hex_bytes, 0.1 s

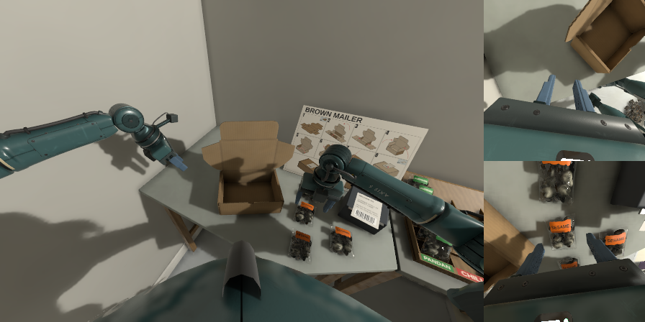R 239 487 304, 0 100 -1, 94 0 -35, 82. L -209 383 397, 35 92 19, 56 -4 -83, 35. Base. Head 0 43. Camera 560, 0 68 73, 100 0 0

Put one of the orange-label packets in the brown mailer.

80A7F5858800800847420800800800800800800ADC800800800800800
